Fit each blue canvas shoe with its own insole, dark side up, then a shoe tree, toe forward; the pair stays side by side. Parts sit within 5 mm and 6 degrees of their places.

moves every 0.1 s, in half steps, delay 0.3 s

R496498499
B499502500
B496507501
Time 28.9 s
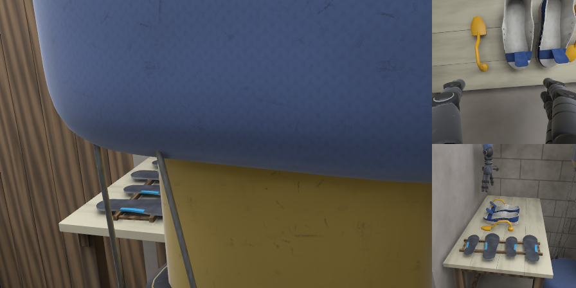C517 R591575582500600500410500544153t500408677i515590678m485590678e659473501

B492515503
B488522504
B484530505
R494496498 B480536506
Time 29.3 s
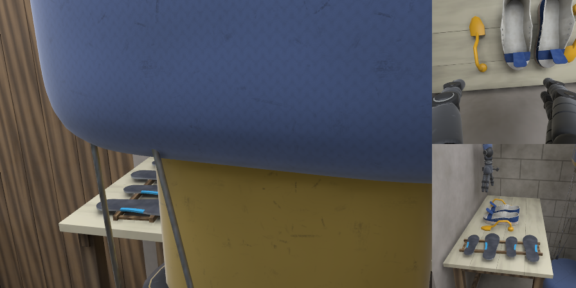C517 R589575582499600500410499544153t500408677i515590678m485590678e658473501

B476542507
B473548508
B470553509
B468557509
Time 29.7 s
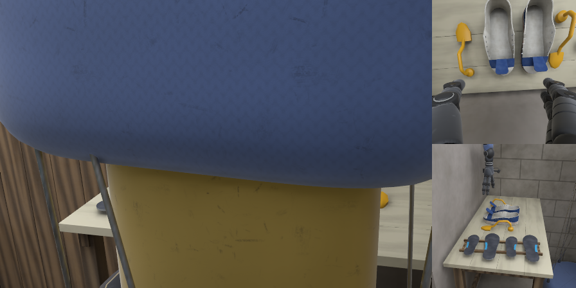C517 R570575582499600500409500542153t500408677i515590678m485590678e642473502

B467560510
B466562511
B464564511
B464564511
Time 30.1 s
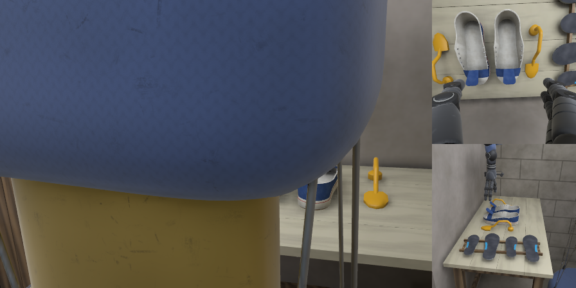C517 R539575581500600500408500540153t500408677i515590678m485590678e615473503

B464564511
B466561510
B467559510
B469555509
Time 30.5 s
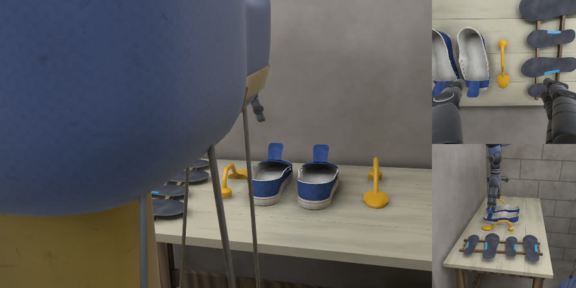C517 R502575580500600500407500537153t500408677i515590678m485590678e581473504

B471551508
B474546508
B478540507
B481534506
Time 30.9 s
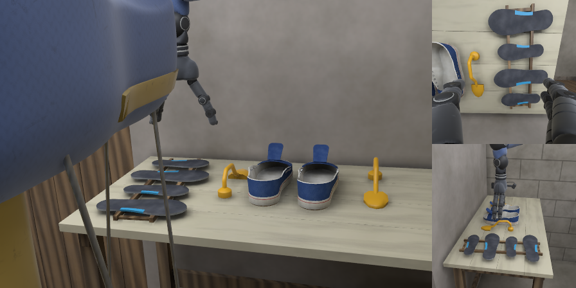C517 R469575577500600500406500535153t500408677i515590678m485590678e550473504

B485528505
B489520503
B493512502
hold
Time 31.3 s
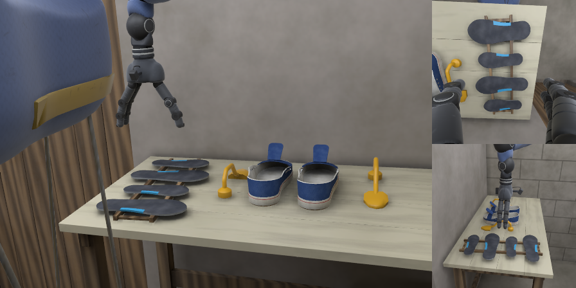C517 R447575575500600500405500533153t500408677i515590678m485590678e527473503

hold
R502498499500502500500t500501500i500499500m500499500
R497504503500512500500t500509500i500491500m500491500e490492506
R490512512500526500500t500512500i500488500m500488500e480478513
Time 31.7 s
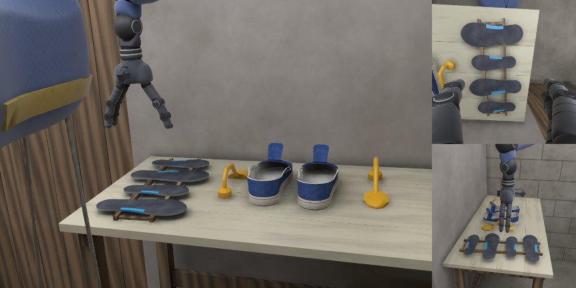C517 R441575574500600500405500532153t500408677i515590678m485590678e520473502

R487524525500546500500t500511499i500489499m500489499e468470518
R487534534501562498500t500508499i500490499m500490499e452468524
R489542539501572498500t500507500i500489500m500489500e443466526
R490544543502578501500t500506500i500488500m500488500e444474522
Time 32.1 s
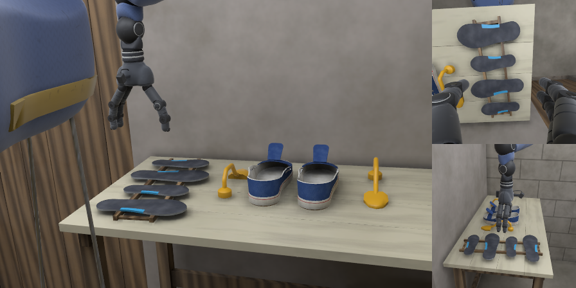C517 R441578576500600500411500545139t500418677i515580679m485580679e518471504

R492544543502578501500t500506500i500488500m500488500e441494519
R492544543502578501500t500507500i500495500m500495500e442526513
R489544540502574501500t500508500i500495500m500495500e446552506
R489546539502572499500t500508500i500496500m500496500
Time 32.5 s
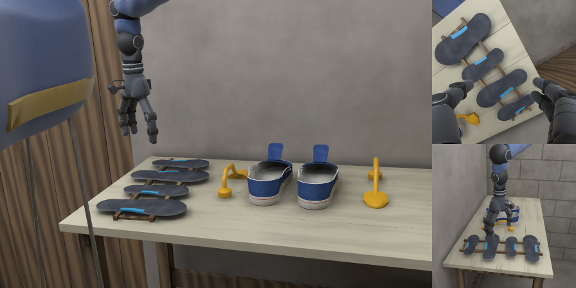C517 R439587585500600499446501584117t500427677i515566678m485566678e508464508

R490552537502570499500t500499500i500498500m500498500
R489556532502564499500t500505500i500492500m500492500
R493554519502540499500t500503500i500499500m500499500
R496546505502516499500t500505500
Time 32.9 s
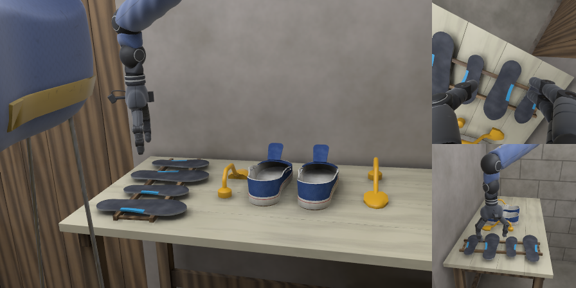C517 R438597595500600499498501600102t500436677i515560678m485560678e496471510

R499526498
R499506498
R499498498
hold
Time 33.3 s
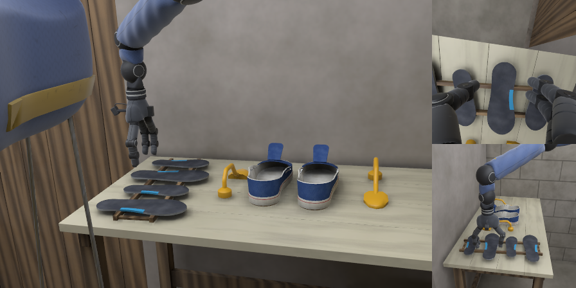C517 R437608599500600499523501597097t500439677i515558678m485558678e486482510

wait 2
R497498497
R493496494
hold
R497496497
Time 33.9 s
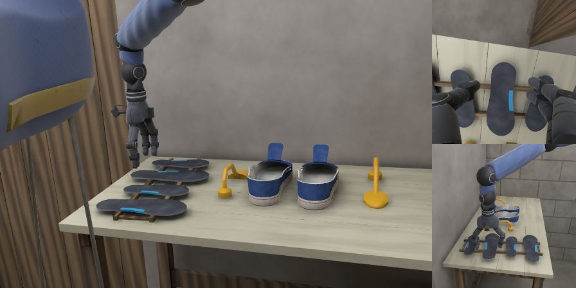C517 R437609599500600500523500597096t500440677i515558678m485558678e486483510

hold
hold
R497512497t500504500i500495500m500495500
R495528496
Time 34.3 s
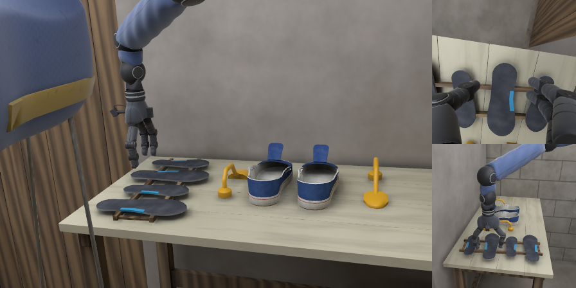C517 R436608598500600500523500597096t500440677i515558678m485558678e486483510

R495544496i500495500m500495500
R496548499t500502500i500495500m500495500
R496546499t500502500i500495500m500495500e458528493
R499536498t500503500i500495500m500495500e464522494
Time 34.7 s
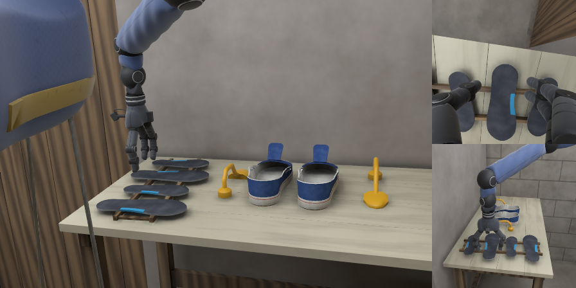C517 R436613598500600499523501597089t500443677i515554678m485554678e484485509

R499516498t500504500i500495500m500495500
Rt500505500i500495500m500495500
Rt500505500i500495500m500495500
R499498498t500505500i500495500m500495500
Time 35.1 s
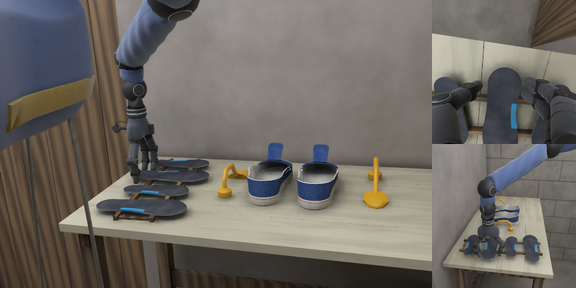C517 R436622598500600499523501597082t500445677i515549678m485549678e478490508

Rt500505500i500495500m500495500
Rt500505500i500495500m500495500
Rt500505500i500495500m500495500
Rt500500499i500499500m500495500
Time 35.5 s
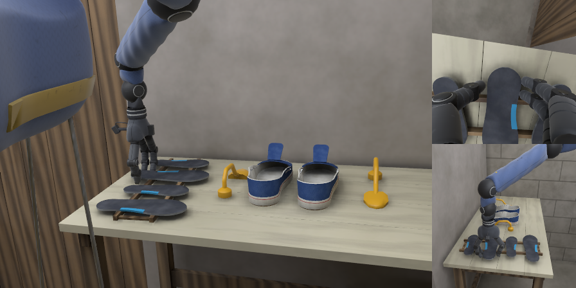C517 R436622598500600500523500597070t500451677i515544678m485543678e478491508

Rt500503500i500498500m500498500
Rt500508499i500495499m500496499
Rt500514498i500491498m500493498
Rm500492498
R499494498t500513498i500490499m500490499
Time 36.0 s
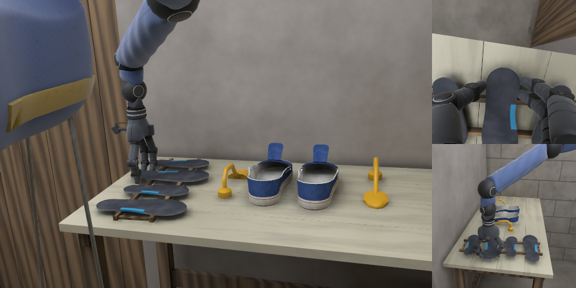C517 R436622598500600500523500597065t500453677i515541678m485540678e478491508

R499478498
R499458496
R505428491500498500500
R512404485499496502500
R531392471501488504500e595436501
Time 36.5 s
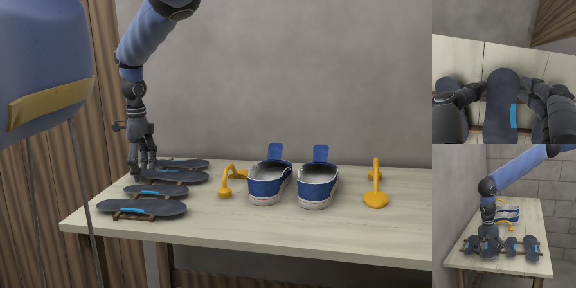C517 R436620598500600500523500597063t500455676i515540678m485540678e479490508

R548392455501480504500e614424494
R567404438498472506500e625410483
R579424424496466507500e626422470
R591440417495462509500e633442456
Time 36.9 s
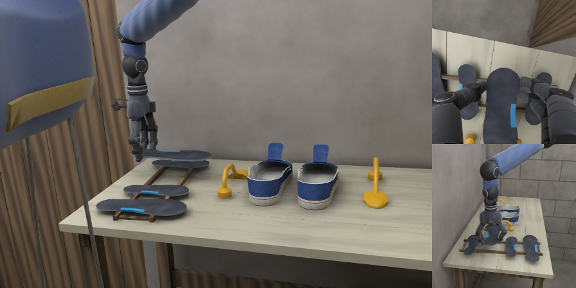C517 R440600594499600502517499599063t500455676i515540678m485540678e495479509

R596456414495460509500e627462446
R598468415495460509500e618466439
R602478414495460509500e611470437
R602484416493460509500
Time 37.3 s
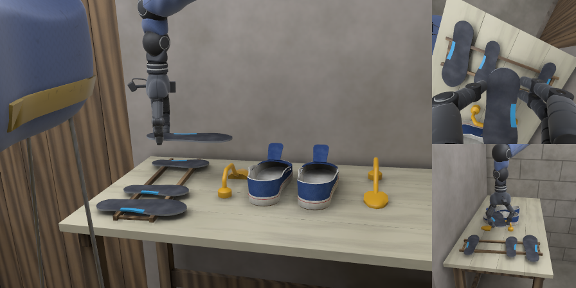C517 R457586579494600501492499600063t500455676i515540678m485540678e525462502

R606490417493460509500
R605492421493460509500e583480434
R607496420494460507500e574480435
R607498422492462506500e565482439
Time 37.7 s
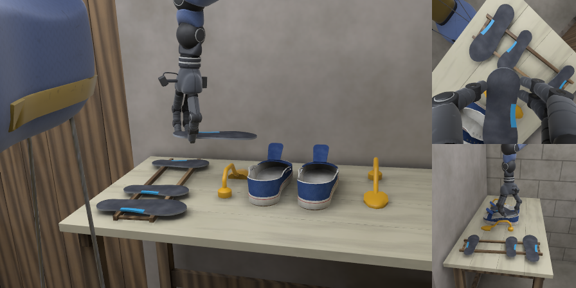C517 R479581561488599496464499593063t500455676i515540678m485540678e550455488

R608498426492462506500e558484441
R605500429492462506500e549482449
R604498431493464504500e542480452
R603498433493466504500e539480455
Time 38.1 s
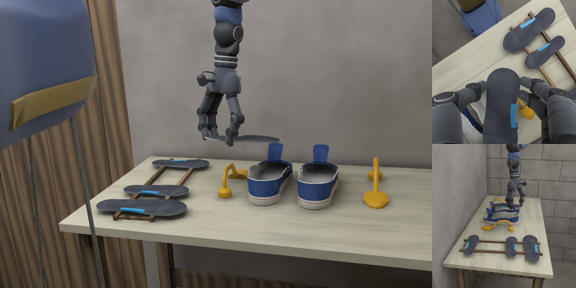C517 R501581545485598489439500579063t500455676i515540678m485540678e567450473

R602498437493466504500e534482460
R602500439493466502500e529488462
R598500444493466502500e524496467
R596502446494466500500
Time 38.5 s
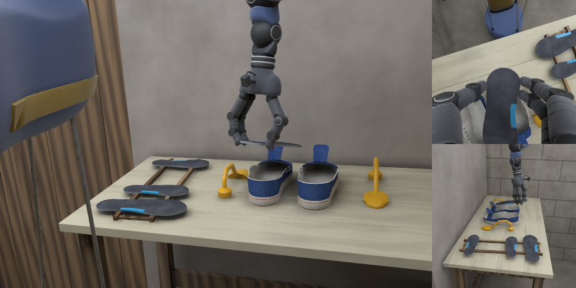C517 R524581530485597481420499561063t500455676i515540678m485540678e577446461

R589504450492470500500
R561508465494478500500
R534514480496488499500
R513510491
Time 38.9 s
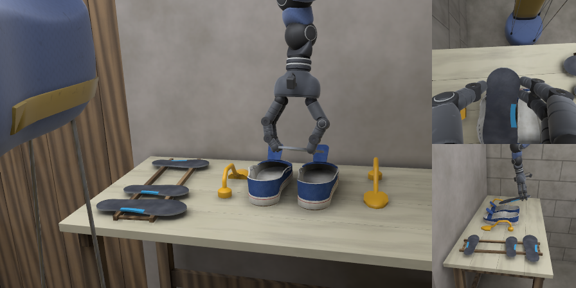C517 R545582518488596474408499539063t500455676i515540678m485540678e584443452

hold
hold
hold
hold
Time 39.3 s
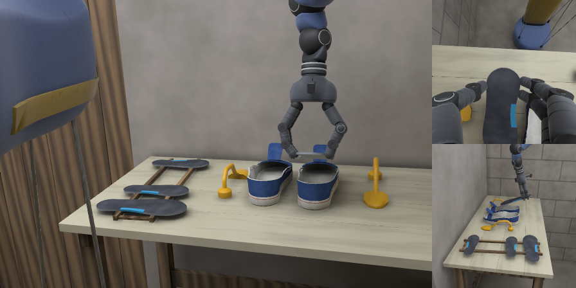C517 R553585514490595471405500532063t500455676i515540678m485540678e585444450

hold
hold
R496496501
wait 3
R501512504502498499500
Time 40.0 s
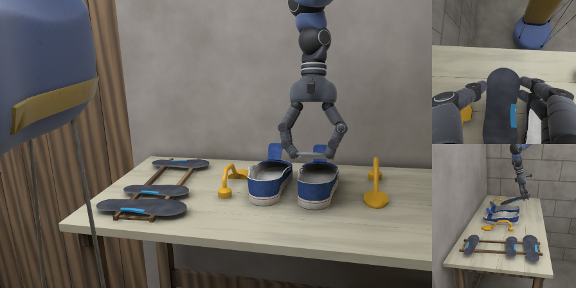C517 R553585515490595471405500532063t500455676i515540678m485540678e585444451

R504528509504498499500
R505542514504500499500
R505546520506500500500
R508544525507500498500e485528519
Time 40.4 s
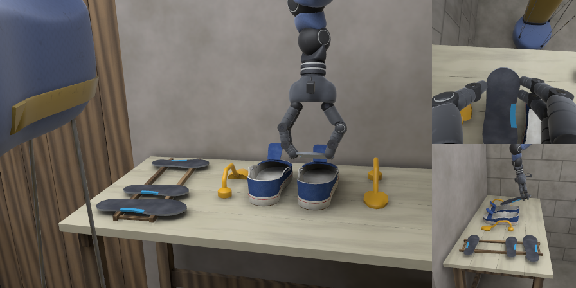C517 R553586515491595471405500532063t500455676i515540678m485540678e585444451

R507534527507500498500e485522523
R505524528
R505520528504500499500
R504514530
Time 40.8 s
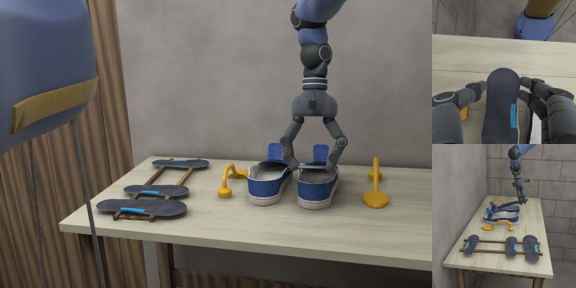C517 R555596520491596474405500531063t500455676i515540678m485540678e583450454

R507512529
R507510529503500497500
R505508526
R504508524502500499500
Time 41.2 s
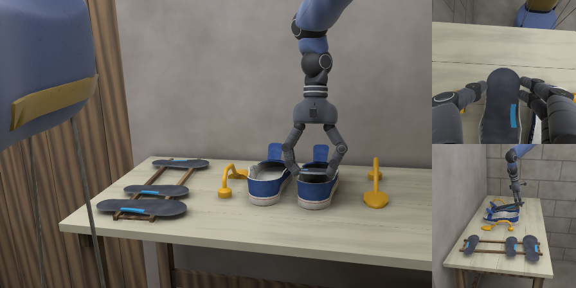C517 R556601526491597476405499531063t500455676i515540678m485540678e579453458

R504508524
R502506521
R503504519
R505504518502500499500
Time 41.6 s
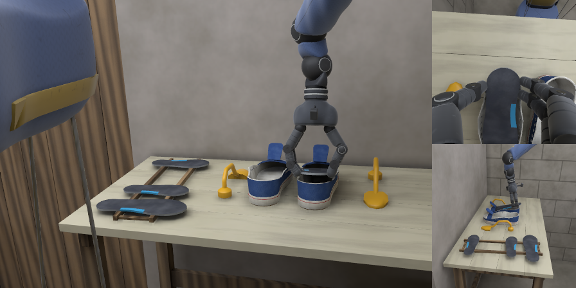C517 R558604532492597477405500531063t500455676i515540678m485540678e576456463

R502502517
R499500510
hold
hold
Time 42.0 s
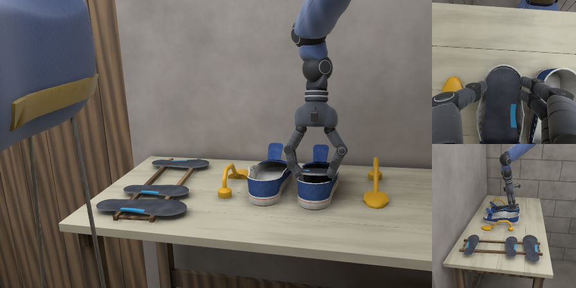C517 R559606537492597478405500531063t500455676i515540678m485540678e573458466

R499496498
Rt500509499i500492499m500492498
Rt500503500i500497500m500497500
Rt500499500i500501500m500501500
Rt500498500i500502500m500502500
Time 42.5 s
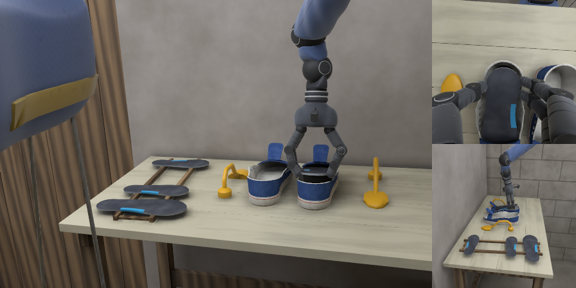C517 R560606538492597478405500531063t500455676i515540678m485540678e572459467

Rt500497500i500504500m500504500
Rt500496500i500504500m500504500
Ri500505500m500506500
Rt500500499
Rt500501500
hold
